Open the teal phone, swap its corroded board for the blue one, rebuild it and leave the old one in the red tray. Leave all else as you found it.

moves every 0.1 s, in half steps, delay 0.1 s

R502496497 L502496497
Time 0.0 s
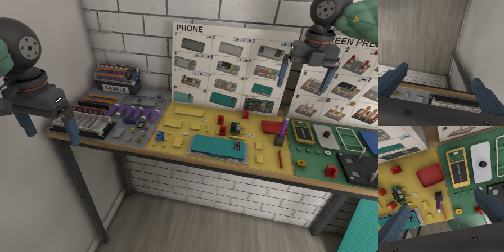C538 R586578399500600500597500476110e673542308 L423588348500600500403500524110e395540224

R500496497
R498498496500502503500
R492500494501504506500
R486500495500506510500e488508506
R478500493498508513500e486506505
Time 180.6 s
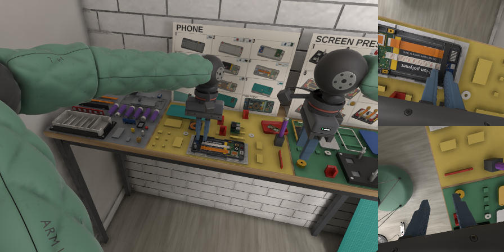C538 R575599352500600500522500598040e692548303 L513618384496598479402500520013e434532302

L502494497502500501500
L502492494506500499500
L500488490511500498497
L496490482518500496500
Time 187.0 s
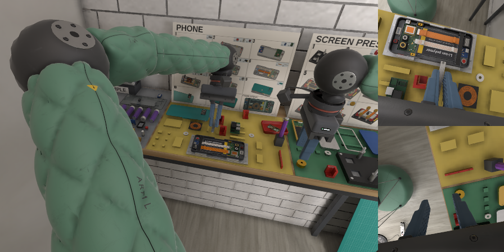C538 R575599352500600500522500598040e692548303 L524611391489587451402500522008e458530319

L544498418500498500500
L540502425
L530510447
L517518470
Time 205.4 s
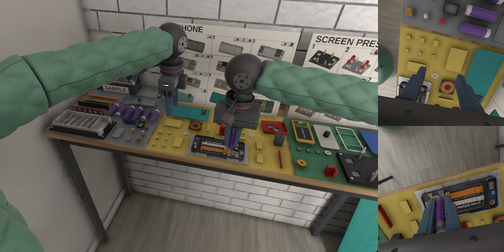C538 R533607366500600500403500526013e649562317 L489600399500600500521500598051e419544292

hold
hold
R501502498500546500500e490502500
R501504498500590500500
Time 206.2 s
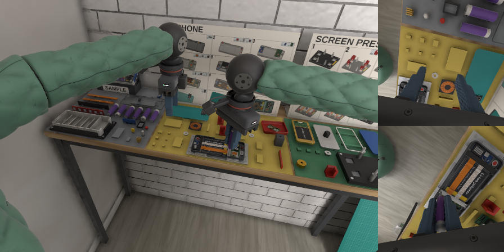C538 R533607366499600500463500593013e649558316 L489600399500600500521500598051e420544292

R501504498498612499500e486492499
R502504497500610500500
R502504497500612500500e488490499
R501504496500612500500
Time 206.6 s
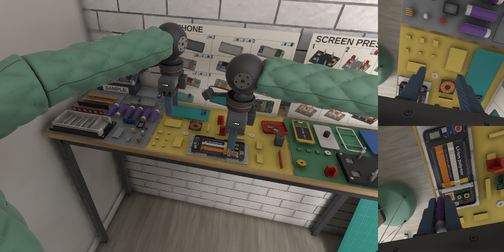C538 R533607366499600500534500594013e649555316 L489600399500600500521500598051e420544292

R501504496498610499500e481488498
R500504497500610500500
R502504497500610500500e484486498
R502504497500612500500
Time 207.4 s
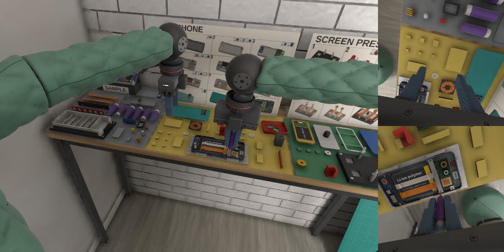C538 R533607366500600500592500461013e648544313 L489600399500600500521500598051e420544292

R502504497500616500500e480478493
R502504497500618500500
R501504498500614500500e474474491
R501504498500616500500
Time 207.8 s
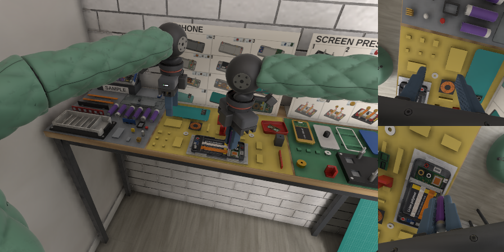C538 R533607366500600500531500405013e646536310 L489600399500600500521500598051e420544292

R502504497500604500500
R502502497501558498500e478492496
R502498497
R501492498500504500500
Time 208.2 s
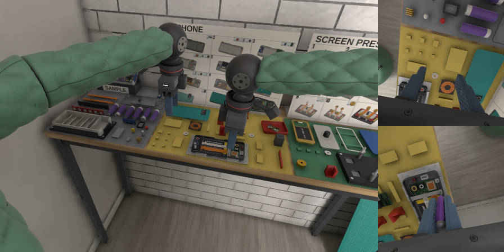C538 R533607366500600500474500404013e643529307 L489600399500600500521500598051e420544292

R502488497500488500500
R502488497500444500500e496530515
R501494496500404500500e500546520
R501496498500388500500
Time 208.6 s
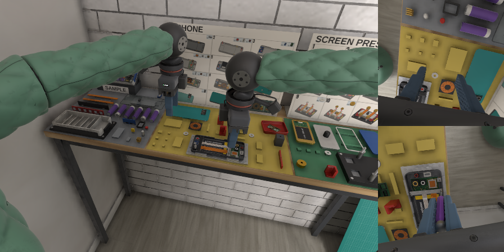C538 R533606366500600500500500400013e644530307 L489600399500600500521500598051e420544292

R501498498500384500500e500556523
R501496498500386500500
R502496497500384500500e497546518
R502498497500384500500
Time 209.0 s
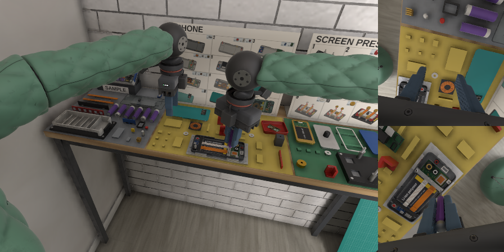C538 R532606366500600500576500435013e647539311 L489600399500600500521500598051e420544292

R502496497500386500500e494544515
R500496497500388500500
R500496497500390500500e489540512
R501498496500392500500
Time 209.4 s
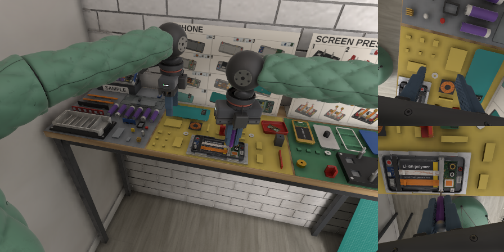C538 R532605366500600500599500513013e648546313 L489600399500600500521500598051e419544292

R502496497500390500500e490536510
R501496498500390500500
R501496498500392500500e488532509
R501496498500392500500
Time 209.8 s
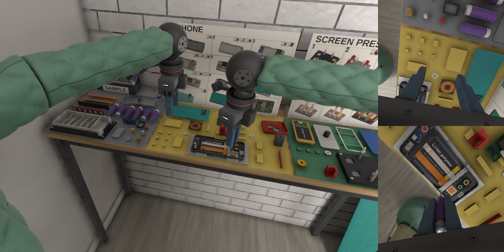C538 R533605366500600499559501581013e649552315 L489600399500600500521500598051e420544292

R502496497500390500500e490530507
R501496496502388501500
R500496497502392501500e488524506
R501498498500392500500
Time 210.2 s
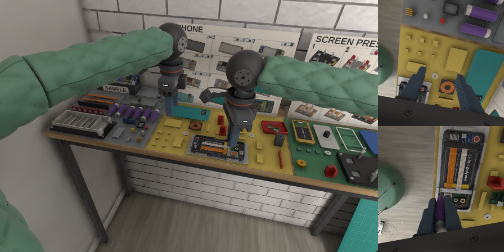C538 R533605366500600500481500598013e649557316 L489600399500600500521500598051e419544292

R501494498501390498500
R502496497500390500500e488528506
R501496496500388500500
R501496498502416501500e486518505
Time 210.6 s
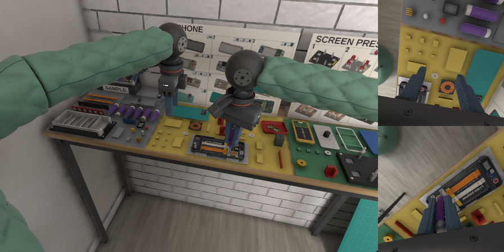C538 R533605366500600500415501553013e649560317 L489600399500600500521500598051e419544292

R500498497502460501500
R502496497
hold
R501496498500500500500
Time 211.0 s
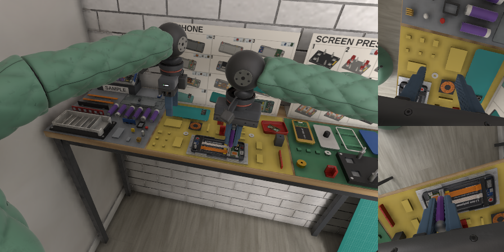C538 R533605366500600500404500528013e649562317 L489600399500600500521500598051e419544292

hold
hold
R502502497500496500500
R502508497500492500500
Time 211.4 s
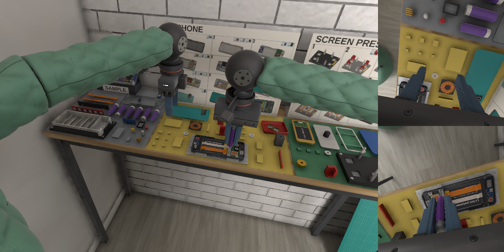C538 R532605366500600500404500527013e649562317 L489600399500600500521500598051e419544292

R501508498
R501504498
hold
R501496498
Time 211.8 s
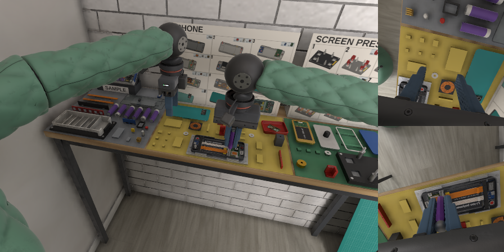C538 R532607366500600500403500524013e649563317 L489600399500600500521500598051e419544292

hold
R500496497
R501498496
R502498494
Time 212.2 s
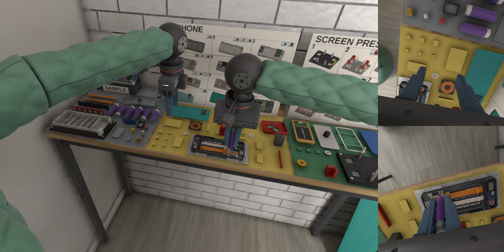C538 R532607366500600500403500524013e649563317 L489600399500600500521500598051e419544292

R504498495
R504496498
hold
R501496498
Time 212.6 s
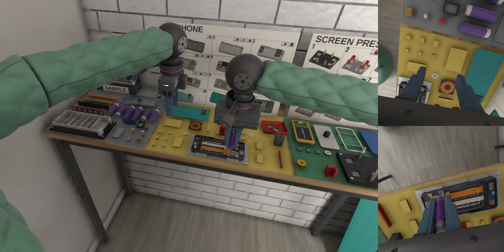C538 R533607366500600500403500524013e649563317 L489600399500600500521500598051e419544292

hold
R500498497
R500500497
R501502498
R501502498
hold
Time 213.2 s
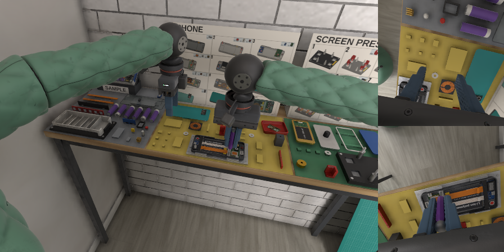C538 R532607366500600500403500524013e649563317 L489600399500600500521500598051e419544292

hold
R502502497500544500500
R502504497500590500500e490498500
R502504497500608500500
R502504497500608500500e487494500
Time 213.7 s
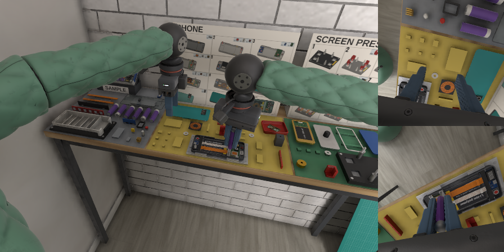C538 R533607366500600500416500554013e649562317 L489600399500600500521500598051e420544292

R501504498500612500500
R502504497500612500500e487494500
R502504497500612500500
R500504497500612500500e486490499
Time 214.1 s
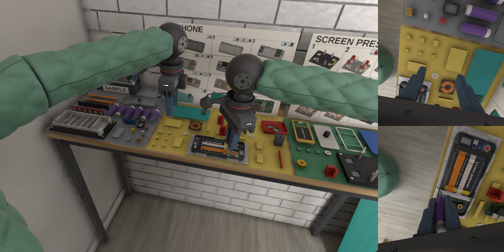C538 R533607366500600500480500598013e649559317 L489600399500600500521500598051e420544292

R500504497498610499500
R500504497500610500500e487488498
R502504497500612500500
R502504497500612500500e487488498
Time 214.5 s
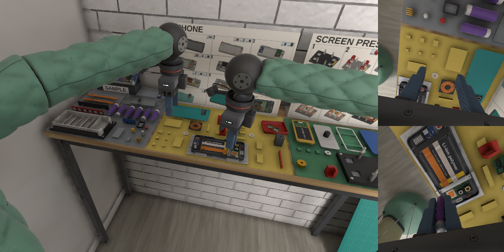C538 R533607366500600500558500582013e649554316 L489600399500600500521500598051e420544292

R502504497500610500500
R501504496500610500500e484486498
R501504496500610500500
R501504496500612500500e482484497
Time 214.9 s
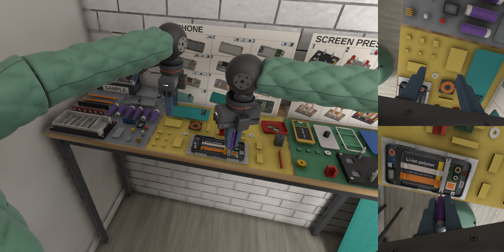C538 R533607366500600500599500513013e649549314 L489600399500600500521500598051e420544292

R501504498500616500500
R501504498500618500500e479480494
R501504498500616500500
R501504496500616500500e479474491
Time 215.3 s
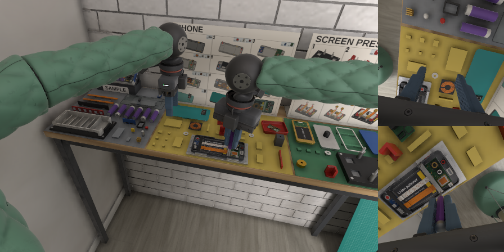C538 R532607366500600500568500427013e647541312 L489600399500600500521500598051e420544292

R502504497500616500500
R502504497500616500500e474474491
R502502497500598500500
R502502497501554498500
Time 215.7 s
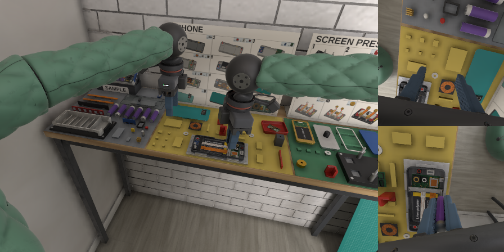C538 R532607366499600500500500400013e645534309 L489600399500600500521500598051e420544292

R502498497
R502492497
R502488497500482500500
R501488496500438500500e495530514
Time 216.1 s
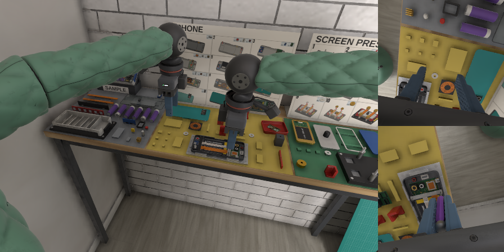C538 R532607366500600500478500402013e644532308 L489600399500600500521500598051e420544292

R501494496500404500500e498544519
R501496498500388500500
R503498500500386500500e499556522
R501496498500384500500e497548518
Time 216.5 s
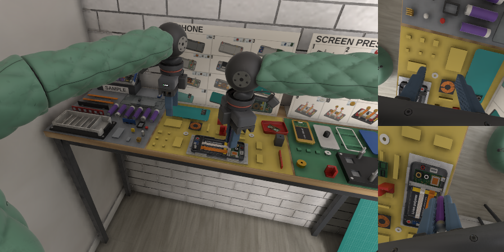C538 R532606366500600500537500407013e646537310 L489600399500600500521500598051e420544292

R501496496500384500500
R501496496500384500500e492542514
R501496498500388500500
R501494498500388500500e490540513
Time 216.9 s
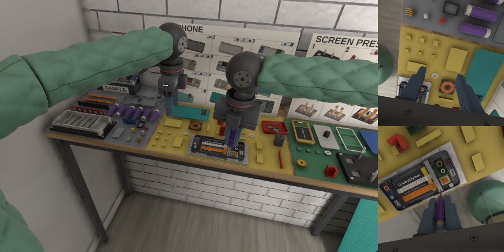C538 R532606366500600500594500467013e648545313 L489600399500600500521500598051e419544292

R502498497500392500500
R502496497500392500500e487534510
R500498497500392500500
R500494497500390500500e486532509
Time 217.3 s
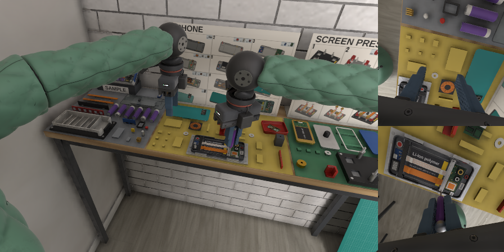C538 R533606366500600500588500547013e649551315 L489600399500600500521500598051e419544292

R501496498500390500500
R502496497500392500500e487530508
R502498497500390500500
R500496497502390501500e484528508
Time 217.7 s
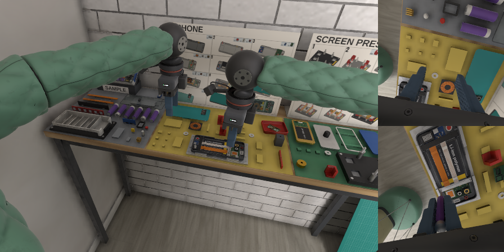C538 R533605366500600499526501596013e649556316 L489600399500600500521500598051e419544292

R500496497502392501500
R502496497501392498500e486522505
R502498497501392498500
R501496498500392500500e486522505
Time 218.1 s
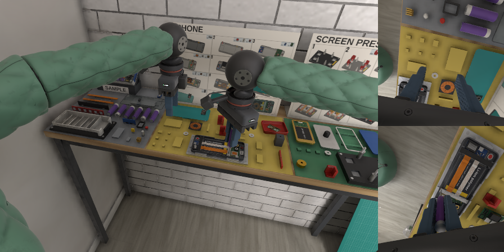C538 R532605366500600500447500585013e649560317 L489600399500600500521500598051e419544292

R501496498500390500500
R501494498500420500500
R501496496500462500500
hold
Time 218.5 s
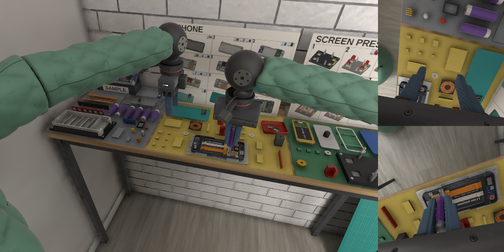C538 R532605366501600500404501528013e648563317 L489600399500600500521500598051e419544292

hold
R501498498
R501504498502498501500
R501508498502496501500
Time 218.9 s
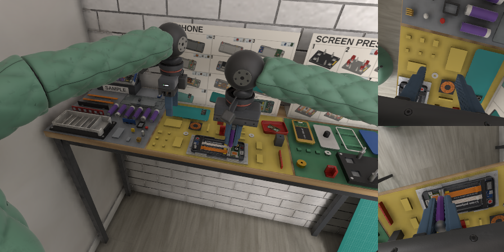C538 R532605366501600500403501523013e649564318 L489600399500600500521500598051e419544292

R504508498499496502500
hold
R501498498500500500500
hold
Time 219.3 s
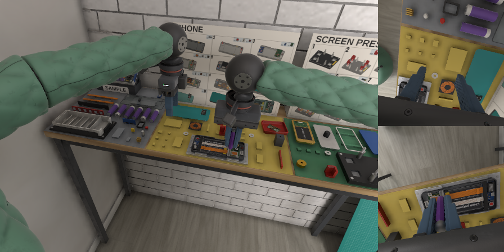C538 R533607366500600500402500521013e649565318 L489600399500600500521500598051e419544292

hold
R500496497e483502502
R501498496e486502502
R502498494
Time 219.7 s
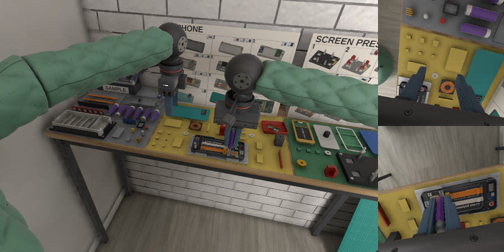C538 R532607366500600500402500521013e649564318 L489600399500600500521500598051e419544292

R504498495
R504498498
R503498500
R502498501
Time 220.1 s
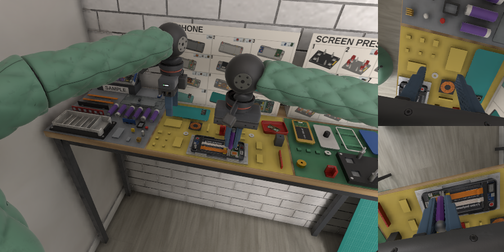C538 R533607366500600500402500521013e649564318 L489600399500600500521500598051e419544292

hold
R500498497
R501502496
R501504496
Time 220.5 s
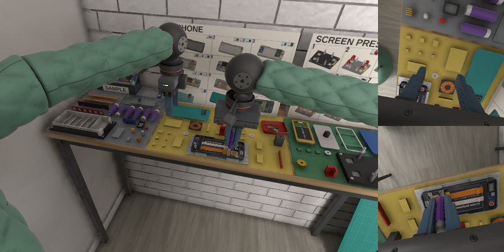C538 R533607366500600500402500521013e649564318 L489600399500600500521500598051e419544292

hold
hold
R501500498
R500498497
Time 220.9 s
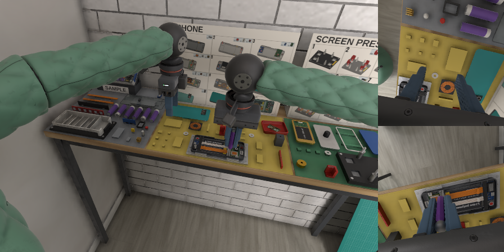C538 R533607366500600501402500521013e649564318 L489600399500600500521500598051e419544292

hold
R501496496
hold
R504496495
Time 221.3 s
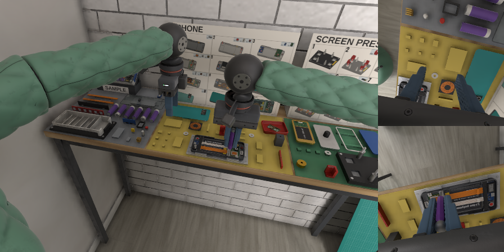C538 R532607366500600500402500521013e649564318 L489600399500600500521500598051e419544292

R504496498
R503496500
hold
R498498499
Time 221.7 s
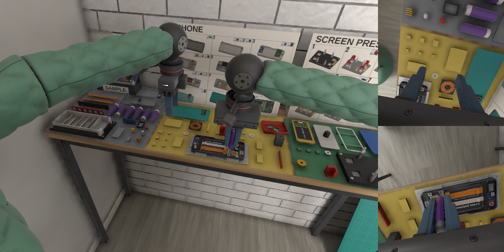C538 R533607366500600500402500521013e649564318 L489600399500600500521500598051e419544292

hold
R501496496
hold
R502496497
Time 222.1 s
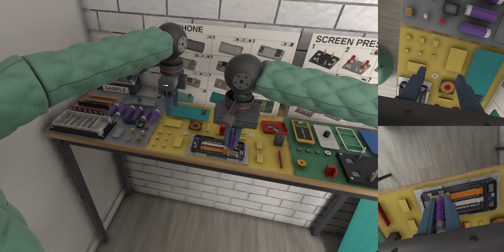C538 R532607366500600500402500521013e649564318 L489600399500600500521500598051e419544292

R502500497
R501504498
hold
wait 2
R501504498500546500500e486504502
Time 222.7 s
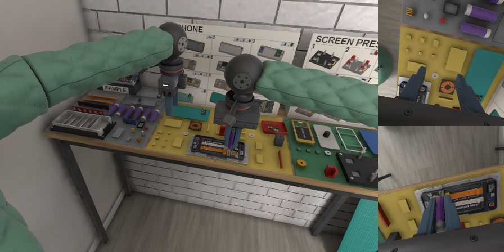C538 R532607366500600500402500521013e649564318 L489600399500600500521500598051e420544292

R502504497500590500500
R502504497500608500500e490496500
R502504497500612500500
R502504497501610498500e484494501
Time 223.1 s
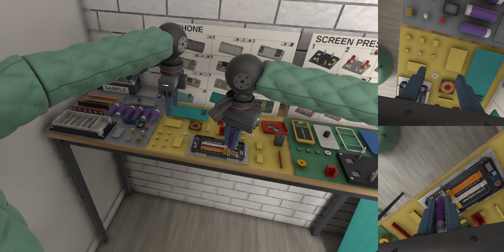C538 R532607366500600500434500575013e649562317 L489600399500600500521500598051e420544292

R501504498501610498500
R501504498500612500500e488492499
R502504497500612500500
R502504497500614500500e488490499
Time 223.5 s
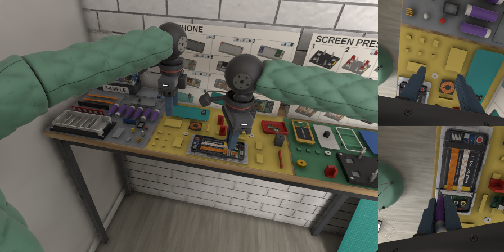C538 R532607366500600500498500600013e649559317 L489600399500600500521500598051e420544292

R502504497498610499500
R502504497498612499500e487488498
R502504497500612500500
R502504497500610500500e486490499
